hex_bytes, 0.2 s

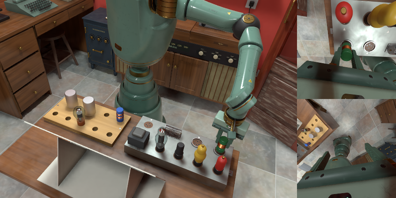R -432 304 1073, 0 100 0, -65 0 76, 110. L 319 682 555, 0 100 1, -84 0 55, 30. Base. Camera 768, 4 66 75, 100 -6 0

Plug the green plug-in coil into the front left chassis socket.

8008008008008008000008037F7842800800800CD5800800800
